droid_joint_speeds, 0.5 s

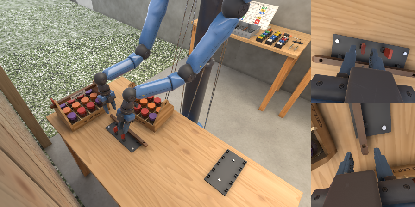R joints 2 20 67 10 -88 -93, 557 -197 913, 0 17 -99, 100 1 0, 44. L joints -26 26 60 -9 -68 29, 613 -1 932, 34 1 -94, 2 -100 0, 30. Torso joints 845. Base. Camera 960 576 1759, -53 -50 -69, -69 72 1

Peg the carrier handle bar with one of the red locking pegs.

[0.00, 0.00, 0.00, 0.00, 0.00, 0.00, 0.53, 0.00, 0.11, -0.42, -0.02, 0.30, 0.03, 0.68, 0.000, 0.000, 0.000, 0.000]
